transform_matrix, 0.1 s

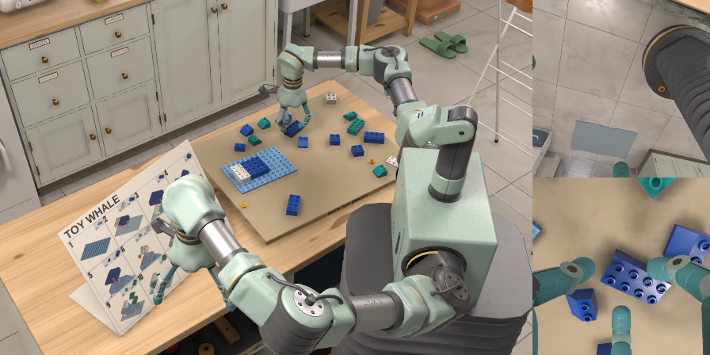R 380 -628 942, 0 0 -100, -56 -83 0, 49, tips 0 -33 147, 28 16 146, -28 16 146. L 508 219 1199, 0 0 -100, 0 -100 0, 142, tips 0 82 147, 71 -41 147, -71 -41 147. Base. Camera 300 1015 2253, 7 -73 -68, -99 -10 1
right matrix: 0.829 -0.559 0.002 0.380 -0.559 -0.829 0.003 -0.628 0.000 -0.004 -1.000 0.942; gripper: 0.049; thumb: 0.000 -0.033 0.147; index: 0.028 0.016 0.146; middle: -0.028 0.016 0.146
left matrix: 1.000 0.000 -0.002 0.508 0.000 -1.000 0.001 0.219 -0.002 -0.001 -1.000 1.199; gripper: 0.142; thumb: 0.000 0.082 0.147; index: 0.071 -0.041 0.147; middle: -0.071 -0.041 0.147
base: 0.000 0.000 0.000

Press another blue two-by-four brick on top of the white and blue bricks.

right matrix: 0.829 -0.559 0.003 0.380 -0.559 -0.829 0.003 -0.627 0.000 -0.004 -1.000 0.935; gripper: 0.050; index: 0.029 0.016 0.146
left matrix: 1.000 0.000 -0.003 0.508 0.000 -1.000 0.000 0.219 -0.003 0.000 -1.000 1.199
